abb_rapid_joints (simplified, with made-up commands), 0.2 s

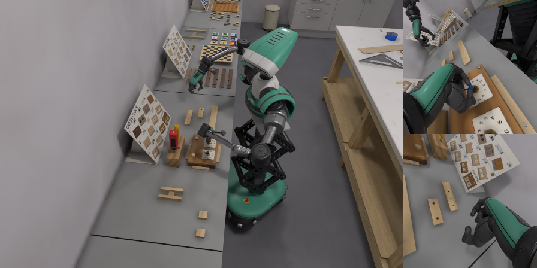R joints 95 101 -90 135 83 -54 11, 390 -300 994, 1 -1 -100, 90 43 0, 16, tips 17 25 107, 17 69 108, 6 43 74, -10 41 66, -22 39 60. L joints 69 58 -72 111 112 -70 -64, 380 113 922, -3 -7 -100, 31 95 -7, 3, tips 16 -33 106, 18 -57 109, 6 -44 69, -10 -41 62, -21 -40 56. Torso joints 270. Base. Camera 661 1355 2155, -14 -72 -68, -98 18 1
T_ROB_R: MoveAbsJ [95.3,100.9,-89.7,134.8,82.7,-53.6,10.8], v10, fine, tool0;
T_ROB_R: g_MoveTo 16.4;
T_ROB_R: Set_thumb [16.6,24.8,106.7];
T_ROB_R: Set_index [17.3,69.2,107.7];
T_ROB_R: Set_middle [6.5,43.2,73.8];
T_ROB_R: Set_ring [-9.6,40.6,65.7];
T_ROB_R: Set_little [-21.6,39.4,59.7];
T_ROB_L: MoveAbsJ [68.8,58.3,-72.2,110.8,111.8,-69.6,-64.5], v10, fine, tool0;
T_ROB_L: g_MoveTo 2.9;
T_ROB_L: Set_thumb [16.4,-32.8,106.5];
T_ROB_L: Set_index [18.3,-57.4,108.6];
T_ROB_L: Set_middle [6.0,-44.1,68.7];
T_ROB_L: Set_ring [-9.6,-40.9,61.6];
T_ROB_L: Set_little [-21.2,-39.6,55.5];
Set_torso [269.8];
Set_base [0.0,0.0,0.0];

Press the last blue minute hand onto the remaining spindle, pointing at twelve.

T_ROB_R: g_MoveTo 16.3;
T_ROB_R: Set_thumb [16.6,24.9,106.7];
T_ROB_R: Set_index [17.2,69.3,107.7];
T_ROB_R: Set_middle [6.5,44.0,73.1];
T_ROB_R: Set_ring [-9.6,40.4,65.1];
T_ROB_R: Set_little [-21.4,39.4,59.8];
T_ROB_L: MoveAbsJ [68.5,59.2,-71.8,111.7,112.0,-69.0,-64.5], v20, fine, tool0;
T_ROB_L: g_MoveTo 6.7;
T_ROB_L: Set_thumb [16.4,-29.8,106.4];
T_ROB_L: Set_index [18.3,-60.4,107.6];
T_ROB_L: Set_middle [5.9,-43.8,69.3];
T_ROB_L: Set_ring [-9.7,-40.6,62.0];
T_ROB_L: Set_little [-20.6,-39.3,56.2];
Set_base [0.1,0.2,0.0];
